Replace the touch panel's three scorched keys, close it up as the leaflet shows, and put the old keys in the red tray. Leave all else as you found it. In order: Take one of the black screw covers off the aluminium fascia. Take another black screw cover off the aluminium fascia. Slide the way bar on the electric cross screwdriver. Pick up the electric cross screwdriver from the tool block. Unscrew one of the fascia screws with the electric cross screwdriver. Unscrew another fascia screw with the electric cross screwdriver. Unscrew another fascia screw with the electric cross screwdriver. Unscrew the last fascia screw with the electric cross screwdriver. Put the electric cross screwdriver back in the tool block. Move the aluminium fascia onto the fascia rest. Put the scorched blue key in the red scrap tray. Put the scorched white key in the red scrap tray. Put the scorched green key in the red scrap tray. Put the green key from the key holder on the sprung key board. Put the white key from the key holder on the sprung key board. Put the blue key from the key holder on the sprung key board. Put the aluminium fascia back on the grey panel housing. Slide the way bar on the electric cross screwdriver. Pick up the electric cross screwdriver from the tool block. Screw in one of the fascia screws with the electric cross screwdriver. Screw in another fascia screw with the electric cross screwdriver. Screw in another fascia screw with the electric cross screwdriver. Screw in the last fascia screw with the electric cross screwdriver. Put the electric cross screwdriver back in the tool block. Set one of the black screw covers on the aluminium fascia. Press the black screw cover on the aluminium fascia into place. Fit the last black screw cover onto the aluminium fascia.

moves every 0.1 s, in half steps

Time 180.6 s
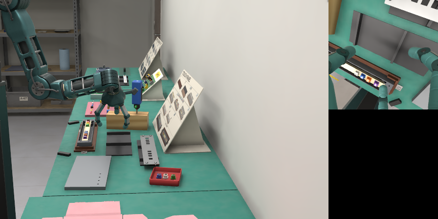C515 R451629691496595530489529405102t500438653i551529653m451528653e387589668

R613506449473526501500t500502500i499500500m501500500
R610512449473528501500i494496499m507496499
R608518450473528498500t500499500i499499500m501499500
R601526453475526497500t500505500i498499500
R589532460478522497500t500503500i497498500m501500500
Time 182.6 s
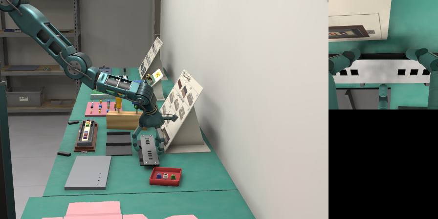C515 R487651672500600500458500409092t500445653i547527652m453527653e419569665

hold
Rt500509500i493496500m508495500
hold
Rt500508500
Rt500509499
Rt500510499i498499500m504497500
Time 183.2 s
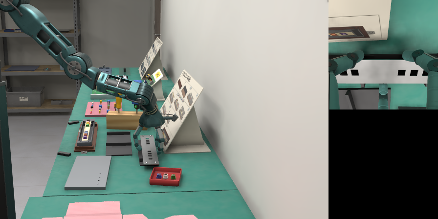C515 R488651672500600500458500409078t500453653i541524653m459523653e419569665

Rt500510498i497498500m506496499
Rt500507498i496498500m508495499
R498500501t500502499i496498500m510494499
Rt500497500i496498499m512493498
Rt500493501
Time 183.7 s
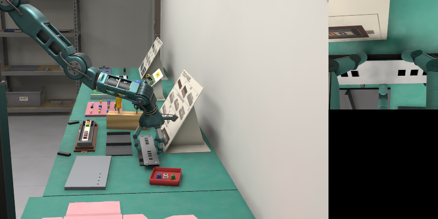C515 R487651672500600500458500409073t500457652i540523653m460523653e419569665

hold
hold
Rt500500501i501500500m502499499
Rt500502500
R500498500t500503500m503498499
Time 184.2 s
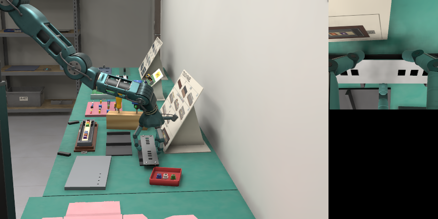C515 R487651673500600500458500409077t500453653i541524652m460523652e419569665

R500494500t500504499m505497499
R500486500i498499501m506496500
R500474500i497498501m508496500
R498466501
R488464507
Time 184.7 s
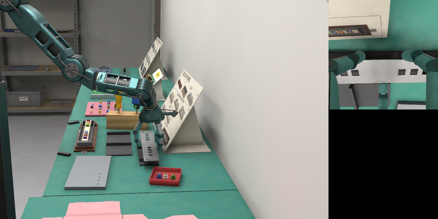C515 R487645673500600500458500409076t500455652i541523654m460523653e417571665

R475464517
R455468530
R440472540
R429478546
R428482547
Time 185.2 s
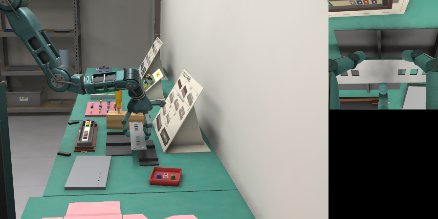C515 R474638682501600500458500409075t500455652i540523654m460523653e402582669

R428486547
R429488549
R429490549
R429494549
R426496548
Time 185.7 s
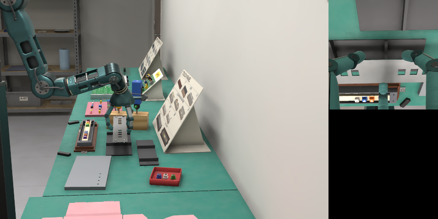C515 R455636694501600500458500409075t500455652i540523654m460523653e384590674

R426496548501498502500
R428498547
R428500547
R429502549
R427504550500500500500
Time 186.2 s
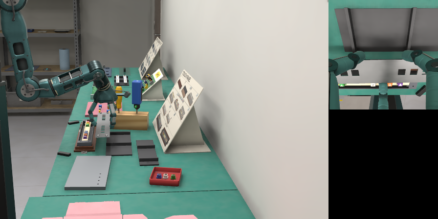C515 R437636707500600500459500409075t500455652i540523654m460523653e368593675

R427508550
R429510546
R434516542
R443520538
R458524528
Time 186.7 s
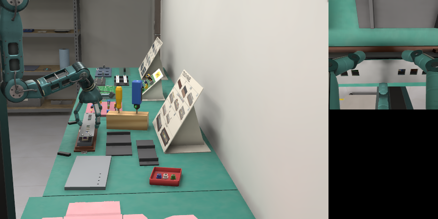C515 R420640718501600500459500409075t500455652i540523654m460523653e356593671

R477524516
R489516506
hold
hold
hold
R503504500498500501500
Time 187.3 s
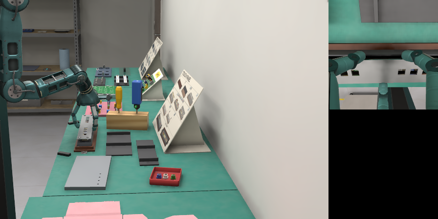C515 R418643720500600500459500409075t500455652i540523654m460523653e355593669

R504508502
R502508503498500501500
hold
hold
hold
R499498498499500498500
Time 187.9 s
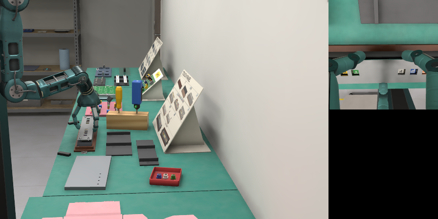C515 R418644720500600499459499409075t500455652i540523654m460523653e356593670

hold
hold
R500500500500502500500
hold
hold
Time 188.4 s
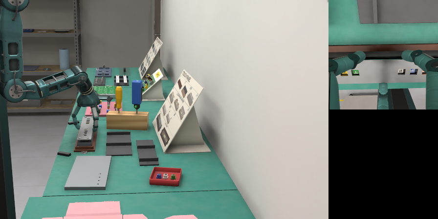C515 R418644720500600498458499409075t500455652i540523654m460523653e355593670

hold
R500504500
R500508500498498501500
R500510500
R500508500
R500508500
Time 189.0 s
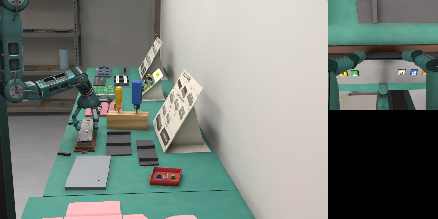C515 R418646720500600498459498409075t500455652i540523654m460523653e356593670

R500508500
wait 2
Rt500498501i500500498m502499499
Rt500497501i501501498m503498498
R500502500m503499499
Rt500501499i500500501m501499500
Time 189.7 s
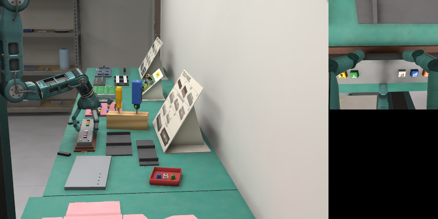C515 R418647720500600498459498409078t500452653i541524652m460523652e356593670

Rt500502499m500500501
Rt500501499i500500501m499501501
Rt500499500i501501501m499501501
Rt500498500i502501500m498501500
Rt500494500i505503500m496503500
Rt500489500i509505499m491505499
Rt500485500i512507499m488507499
Rt500485500i514508499m486508499
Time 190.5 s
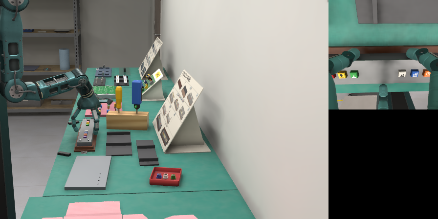C515 R418647720500600498459498409099t500442652i550529653m450529653e356593670

Rt500483500i515509500m485509500
Rt500483500i512507500m488507500
Rt500486501i509505501m490506501
Ri508505500m492505500
Rt500496500i507504499m493504499
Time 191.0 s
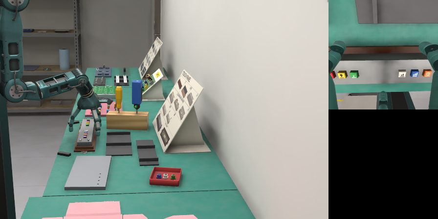C515 R418647720500600498459498409144t500418653i569540653m431540653e356593670

Rt500497499m496502499
Rt500497499i502501500
Rt500499500
R500488500
R500470500t500501500
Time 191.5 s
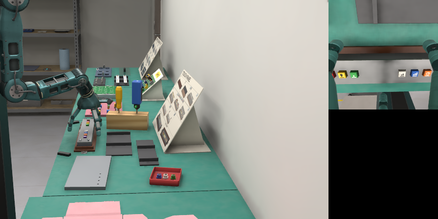C515 R418646720500600498459498409148t500415653i573542653m427542652e356593670

R504458499499492496500
R512458496496476488500
R519460492489458480500
R527456492485444471500
R529454492481436467500
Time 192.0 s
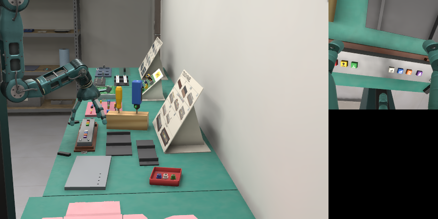C515 R422636718514599493484496401148t500416652i573542653m427542652e357593671

R531458491480436465500
R530464489479436463500
R527470489477438462500
R524476489475440461500
R523480490473442460500
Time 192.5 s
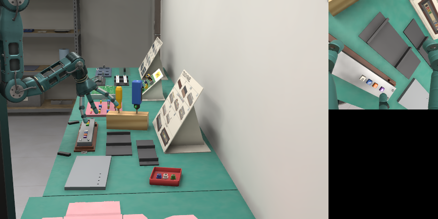C515 R430626716550586493534473410148t500416652i573542653m427542652e355593670

R518482491472442461500
R517482492467440462500
R515486493466442463500
R513488494464442465500
R510492497462442469500
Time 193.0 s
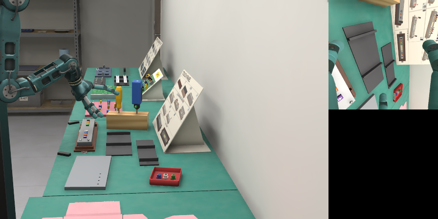C515 R435622714576564505557436448148t500416652i573542653m427542652e350593666

R507494499459442471500
R506496498458442472500
R506498498457442475500
R507502499454442480500
R510506500452444485500
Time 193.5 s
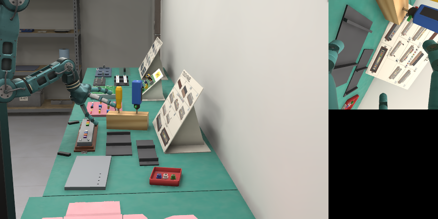C515 R437621714582552526552415507148t500416652i573542653m427542652e347592664

R516508500450444489500
R523512500450446491500
R531512501449446497500
R540512502448444503500
R548510505448444508500
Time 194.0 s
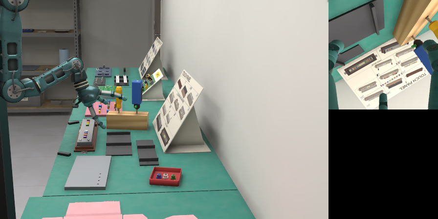C515 R443624714568563539529429564148t500416652i573542653m427542652e356593670

R553508512450442511500
R553506519454440513500
R547508521456440515500
R539510520457438514500
R532512518460436514500
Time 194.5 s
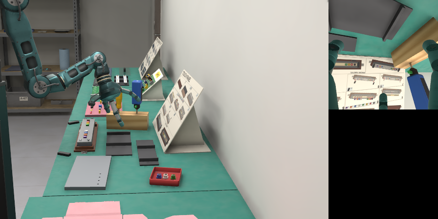C515 R455627718538585537491464593148t500416652i573542653m427542652e377591682

R525514516460436514500
R522514511460436514500
R519514508460436514500
R515512503460438514500
R513510500460442514500
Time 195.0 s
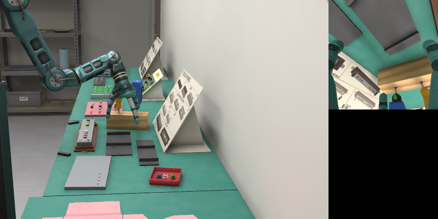C515 R460631720509598517443491581148t500416652i573542653m427542652e390586691

R513506497464448513500
R510502497473460508500
hold
hold
hold
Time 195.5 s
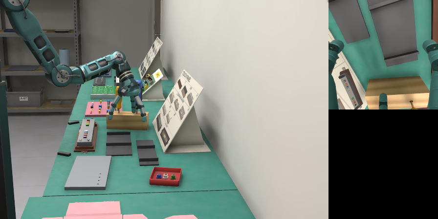C515 R462631719500600500423500563148t500416652i573542653m427542652e394583695

R500496500500500500500
R500484500e500482500
R500466500e500464500
R500452500e500452500
R499446498e502454499
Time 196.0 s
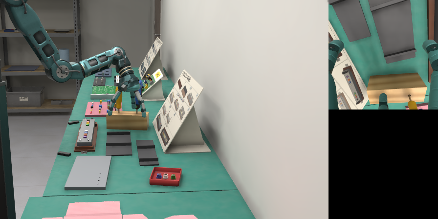C515 R462625719500600499423500563148t500416652i573542653m427542652e394577695

R500446500e503456500
R502458499e500458500
R500474500e499460498
R500490500
hold
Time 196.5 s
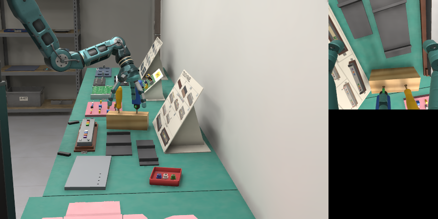C515 R462616719500600500423500563148t500416652i573542653m427542652e393567695

hold
hold
hold
R493520508500506500500
R490542516500512500500
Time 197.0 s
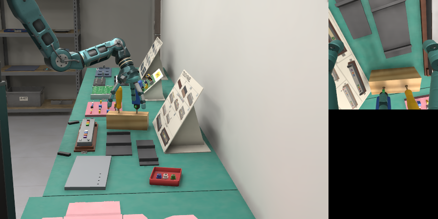C515 R461619720500600500424500565148t500416652i573542653m427542652e393568695

R486554521501516502500
R487550523503514500500
R494538525502510499500
R501524524
R507510525500500500500
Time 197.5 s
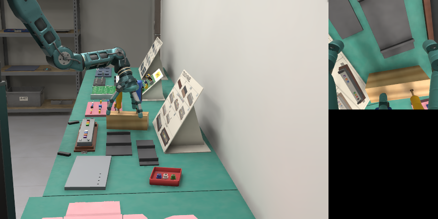C515 R460629726500600500430500572148t500416652i573542653m427542652e395566699

R507502522
R506500521
R505500519
R503500513
Rm496502499
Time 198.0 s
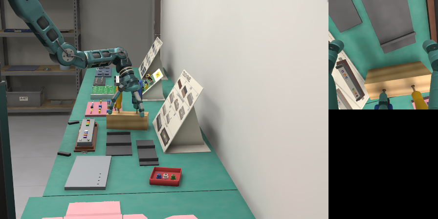C515 R461629730500600500430500571148t500416652i573542653m428541653e397563702

hold
hold
R495500484t500503500i497499500m501500499
R492498471t500509500i493496500m506496499
R490488465t500512500i490494500m510494500
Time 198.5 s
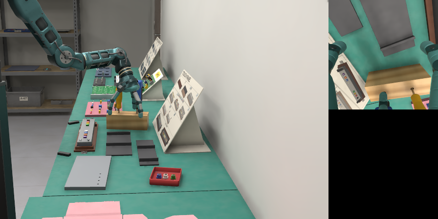C515 R460629727500600500430500571140t500422653i568539653m432539653e396565700

R491476469t500510500i491495500m510494500
R494468477t500507500i491495499m510494500
R496460485t500505500i491495500m510494500
R498438494500498500500t500505500i491495500m510494500
R500416500500494500500t500506500i490494500m510494500
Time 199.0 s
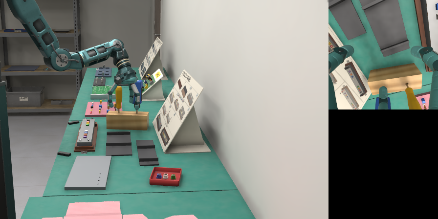C515 R459617723500600501429500571109t500434653i553531653m448530653e393568696

R504396512500486500500t500507500i491495500m510494500
R507386525498480501500t500508500i491495500m510494500
R513392551498470501500t500508500i496498500m504498500
R520406573500460500500t500508500i496498500m504498500
R526432594500452500500t500509500i496498500
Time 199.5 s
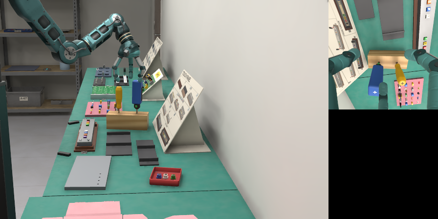C515 R462591734500600501414500550086t500446653i544525653m458524653e399562704

R528456606500448500500t500499500i499499500
R526486607500450500500t500503500i490494499m509495499
R525512595500456500500i498499500m501500500
R517530566501470502500t500505500
R510532535503484500500t500503500
